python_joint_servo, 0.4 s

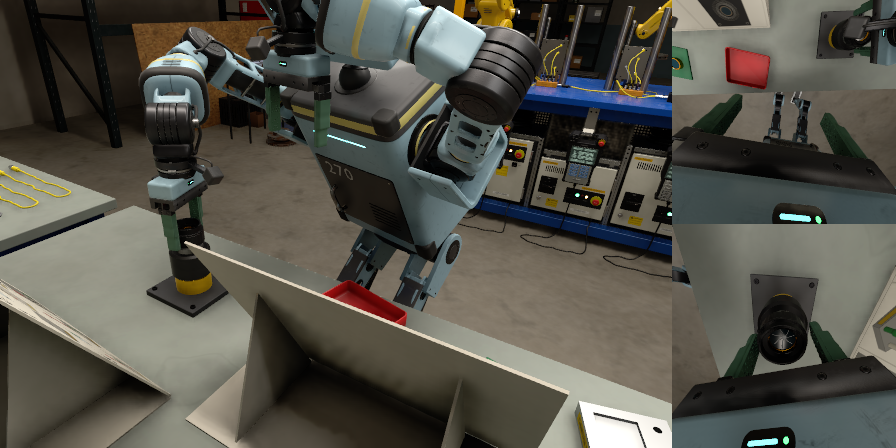R joints 149 4 -122 75 -52 73 115, 553 -10 127, 0 1 -100, 85 53 1, 69. L joints 159 34 -89 101 127 -105 72, 408 144 333, 0 0 -100, 0 -100 0, 110. Torso joints 375. Base. Camera 861 711 526, -62 -64 -45, -73 69 3
right.servo_j([2.601, 0.066, -2.128, 1.308, -0.908, 1.270, 2.007])
right.gripper.move(0.069)
left.servo_j([2.773, 0.596, -1.554, 1.756, 2.224, -1.839, 1.259])
left.gripper.move(0.110)
torso.move(0.375)
base.move(0.000, 0.000, 0.000)

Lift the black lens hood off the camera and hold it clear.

right.servo_j([2.599, 0.066, -2.126, 1.305, -0.910, 1.272, 2.001])
right.gripper.move(0.021)
left.servo_j([2.772, 0.596, -1.555, 1.756, 2.223, -1.839, 1.258])
